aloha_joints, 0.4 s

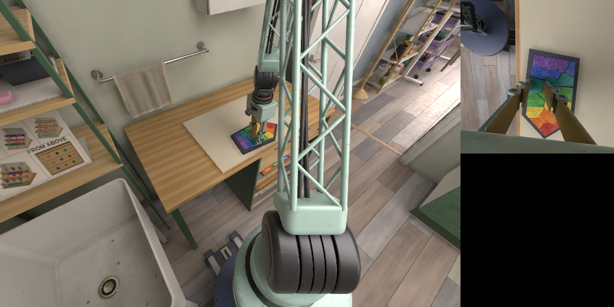R joints 37 41 126 1 13 -121, 518 -366 60, 0 0 -100, 99 -13 0, 39. Torso joints 160. Base. Camera 41 164 784, 50 -38 -77, -60 -80 0
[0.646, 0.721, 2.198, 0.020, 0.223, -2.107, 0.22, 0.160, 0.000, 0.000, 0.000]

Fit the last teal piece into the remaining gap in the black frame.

[0.646, 0.724, 2.202, 0.021, 0.214, -2.107, 0.14, 0.160, 0.000, 0.000, 0.000]
